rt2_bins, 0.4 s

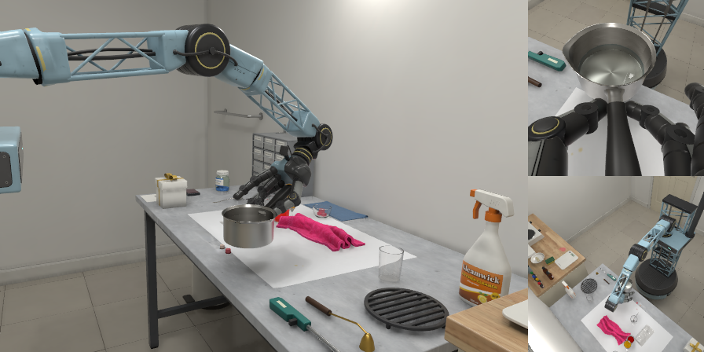R 754 70 165, -71 -26 -66, -38 92 4, 18, tips 0 -22 175, 30 95 176, 0 19 177, -30 94 176. Camera 197 -891 479, 48 86 -20, 87 -48 2

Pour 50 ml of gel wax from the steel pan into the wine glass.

0 122 133 135 126 131 185 250 128 128 128 128 128 128 128 128 128 128 128 128
